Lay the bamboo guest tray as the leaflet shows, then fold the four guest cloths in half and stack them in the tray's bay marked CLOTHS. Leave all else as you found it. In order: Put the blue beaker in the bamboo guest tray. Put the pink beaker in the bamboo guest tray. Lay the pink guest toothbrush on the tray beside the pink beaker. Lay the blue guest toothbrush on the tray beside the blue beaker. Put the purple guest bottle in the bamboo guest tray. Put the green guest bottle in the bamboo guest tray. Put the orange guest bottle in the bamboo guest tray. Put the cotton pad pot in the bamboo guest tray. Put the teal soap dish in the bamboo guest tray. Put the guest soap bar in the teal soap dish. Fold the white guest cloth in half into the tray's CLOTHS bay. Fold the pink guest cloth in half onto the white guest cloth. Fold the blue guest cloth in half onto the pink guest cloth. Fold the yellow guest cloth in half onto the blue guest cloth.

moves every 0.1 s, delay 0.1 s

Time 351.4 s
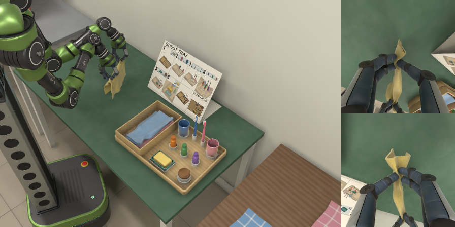C546 R420788591500600500405500531000t500493642i512509645m488512645e376752516 L433788631500600500595500469000t500505642i512489645m488491645e345758595

L499499500500500500500 B486492427
B487492432
B488493438
B490494444
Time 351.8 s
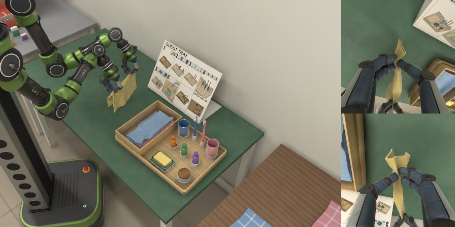C546 R426788565500600500413500550000t500493642i512509645m488512645e368752502 L447788602500600500587500450000t500505642i512489645m488491645e354758585

B491495450
B492495458
B494496466
B495497474
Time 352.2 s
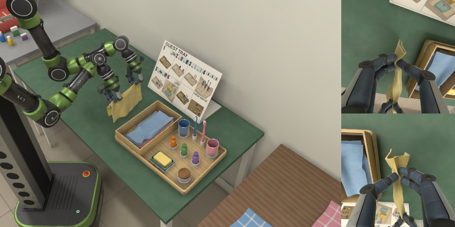C546 R427788551500600500420500560000t500493642i512509645m488512645e362752495 L453788584500600500580500440000t500505642i512489645m488491645e357758580

B497498483
B499499492
hold
hold
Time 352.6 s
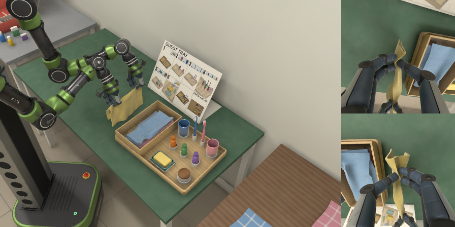C546 R427788545500600500423500564000t500493642i512509645m488512645e359752492 L454788578500600500577500436000t500505642i512489645m488491645e359758577

hold
hold
hold
hold
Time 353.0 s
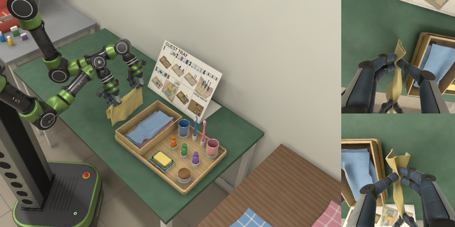C546 R428788545500600500423500564000t500493642i512509645m488512645e359752492 L454788578500600500577500436000t500505642i512489645m488491645e359758577

hold
hold
hold
hold
hold
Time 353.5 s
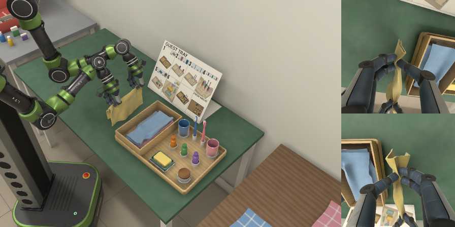C546 R428788545500600500423500563000t500493642i512509645m488512645e359752492 L455788578500600500577500436000t500505642i512489645m488491645e359758577

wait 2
R500500498 L500499498
R502500497 L502500496
R505501494500501500500 L506501493500501500500
R507502491500502500500 L510502490500502500500
R511503488500503500500 L514503487500503500500
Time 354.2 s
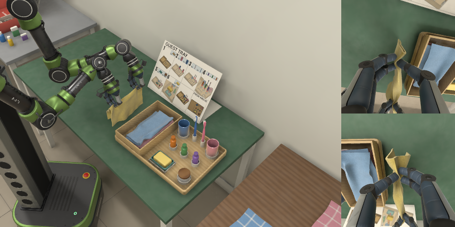C546 R429789545500600500423500564000t500493642i512509645m488512645e360752492 L456789577500600500577500436000t500505642i512489645m488491645e361758577

R513504486500503500500 L517504484500503500500
R515504484500503500500m500492497 L519504482500503499500
R516505483500503500500 L520504480500503499500
R516505483500503499500 L520504481500503499500
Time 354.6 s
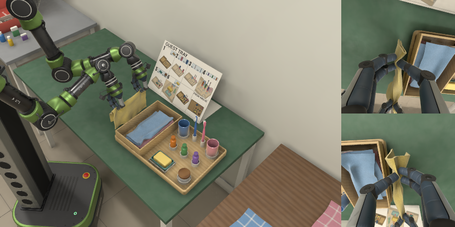C546 R433790540500600500425500566000t500493642i512509645m488512645e362752491 L461790572500600500575500433000t500505642i512489645m488491645e366757576

R516505484 L519504481
R515505484500502500500 L517505483500502500500
R515505485 L516505484
R514505485500501500500 L515505485
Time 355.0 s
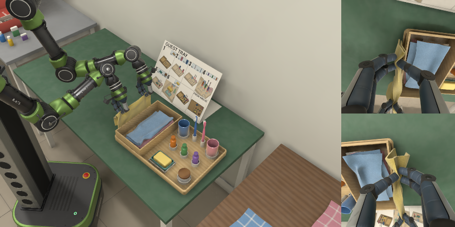C546 R439792535500600500427500568000t500493642i512509645m488512645e364752490 L468792566500600500573500431000t500505642i512489645m488491645e371756575

R513505486 L514504486
R513504486 L513504486
R513504486 L513504487
R513504486 L513504486
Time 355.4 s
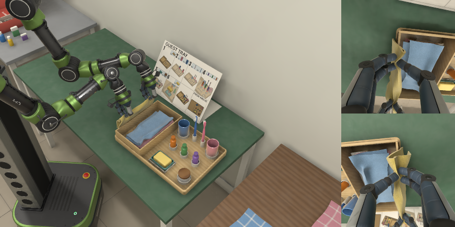C546 R444794531500600500427500569000t500493642i512509645m488512645e365751488 L473794561500600500573500431000t500505642i512489645m488491645e375754574

R512505486 L513504486
R512505486 L513504487
R512504487 L512504488
R510503488 L510503489
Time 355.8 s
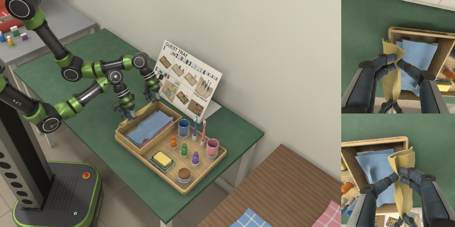C546 R448796527500600500427500569000t500493642i512509645m488512645e367751487 L477796557500600500573500431000t500505642i512489645m488491645e379753573

R508503490 L509502490
R506502492 L507502493
R504501494 L504501495
L502500497
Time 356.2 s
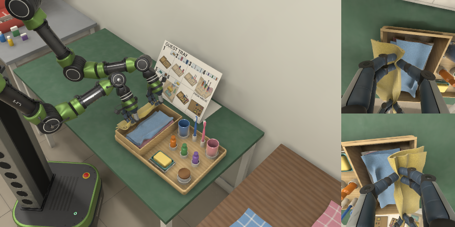C546 R451797524500600500427500569000t500493642i512509645m488512645e368751487 L480797554500600500573500431000t500505642i512489645m488491645e382752572

hold
hold
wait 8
R500500499 L500500499
R501501498 L501501498
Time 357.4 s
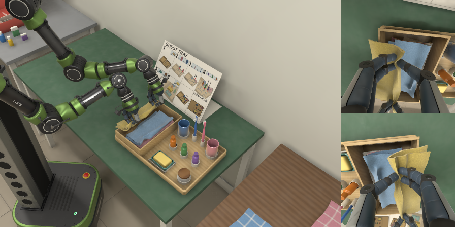C546 R452797523500600500427500569000t500493642i512509645m488512645e368751487 L481797554500600500573500431000t500505642i512489645m488491645e382752572

R503503496 L503502496
R505504494 L505504494
R507506492 L507505493
R508507490 L508507492
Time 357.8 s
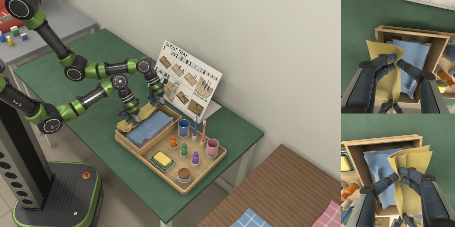C546 R453798522500600500427500569000t500493642i512509645m488511645e369751486 L482798552500600500573500431000t500505642i512489645m488491645e383751571

R509508490 L509508491m500508497
R509508490 L510507490
R509508490 L509507491
R509507490 L509507491
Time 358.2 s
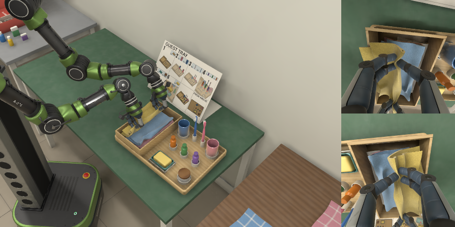C546 R457801519500600500427500569000t500493642i512509645m488511645e370750486 L486801549500600500573500431000t500505642i512489645m488491645e387749570

R509506490 L509506491
R508506490 L509506491
R508506490 L508506491
R508506490 L508506491
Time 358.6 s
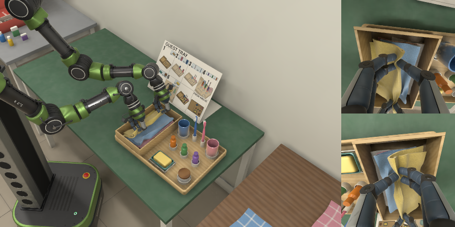C546 R460804516500600500427500569000t500493642i512509645m488512645e372750485 L489804546500600500573500431000t500505642i512489645m488491645e390748569

R508505491 L509505491
R508505491 L508505491
R507505491 L508504492
R507504491 L508503492
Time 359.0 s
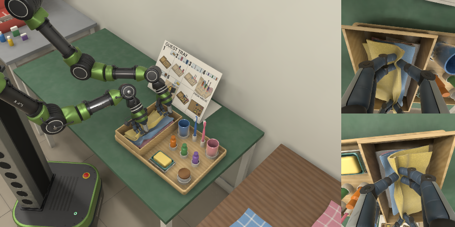C546 R463806513500600500427500569000t500493642i512509645m488512645e373749484 L492805544500600500573500431000t500505642i512489645m488491645e393746568

R507502492 L507502492
R507502492 L507502492
R506501493 L507500493
R505501493 L506501494
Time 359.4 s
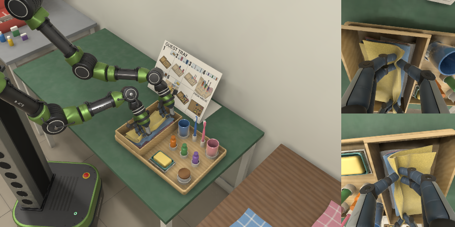C546 R465807510500600500427500569000t500493642i512509645m488512645e375749484 L494806541500600500573500431000t500505642i512489645m488491645e396744567

R504501495 L504500495
R503500496 L503500497
L501499498
hold
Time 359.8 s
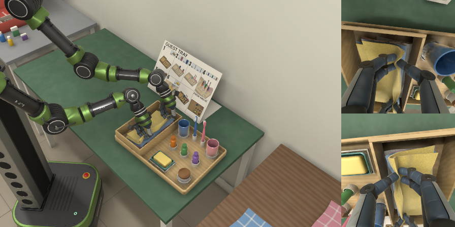C546 R467807509500600500427500569000t500493642i512509645m488512645e376748484 L496807540500600500573500431000t500505642i512489645m488491645e397743566

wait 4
R499499499t500507497i500493497m500494498 L500499499t500493497i500508497m500507497
R499499498t500506498i500494498m500495499 Lt500498500i500505499m500503499
R500499498t500504498i500495498 Lt500508502i500498500m500496501
R500499498t500499501i500499500m500498500 L500499499t500511503i500496501m500494502
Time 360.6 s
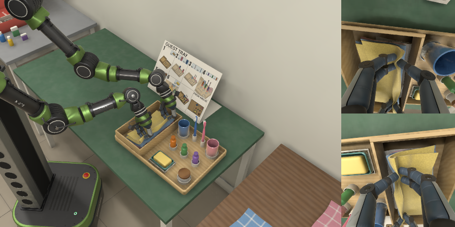C546 R467807509500600500427500569000t500493643i512509645m488512645e376748484 L496807540500600500573500431001t500507643i512489646m488489646e398743566

R501499498t500491502i500507501m500504501 L501498498t500514502i500493501m500492501
R501498498t500489503i500509501m500506501 Lt500509502
R501497498t500487502i500510501m500508501 L501496498t500506500i500495500m500495500
R500495498t500493501 L500495498t500502500i500497500
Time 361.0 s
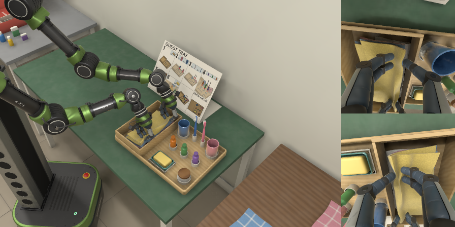C546 R467807508500600500427500569018t500482645i512517646m488517646e376748484 L497806539500600500573500431021t500520646i512482647m488482647e398742566

R500494499t500495500i500505500m500505500 L500494498t500502500i500496500m500497500
R500494499 L500494498t500502500
R500494499t500497500i500503500m500503500 L500493498t500503500i500496500m500496500
R501492498 L500492499m500497500
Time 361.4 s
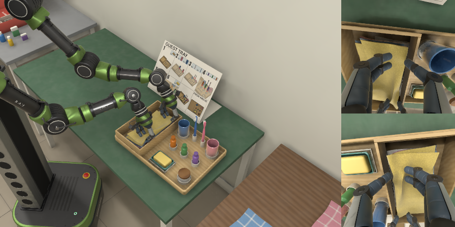C546 R468805508500600500427500569028t500477645i512522647m488522646e376748483 L497805539500600500572500431027t500523645i512478647m488479647e399742565

R500490499t500497500i500503500m500503500 L500490499t500503500i500497500m500496500
R499487499 L499487500
R498485501t500497500i500503500m500503500 L498484501t500503500i500497500m500497500
R496483502 L496482503
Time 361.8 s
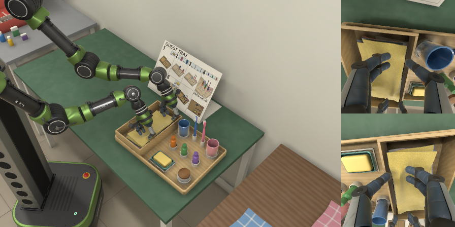C546 R468801508500600500427500569034t500474645i512525647m488525646e376748483 L497801539500600500573500431034t500526646i512475647m488475647e398742565

R493482505t500496500i500504500m500504500 L493482505t500504500i500496500m500497500
R489481509t500497500i500503500m500503500 L489481509
R486481512t500496500i500504500m500504500 L486481511t500504500i500496500m500496500
R484481514 L484481513
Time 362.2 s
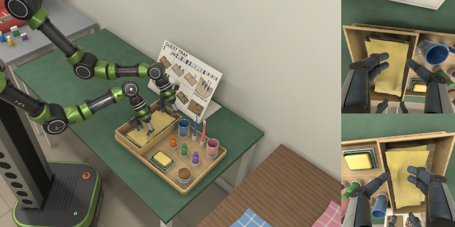C546 R465796510501600500427501569041t500470646i512528647m488528647e375749484 L494795541500600500572500431041t500530646i512471647m488472647e396744567

R485484512t500498500i500503500m500503500 L485484513t500502500m500497500
R488487510 L487487510i500499500
R491491506t500499500i500501500m500501500 L492491506t500501500
L495495503
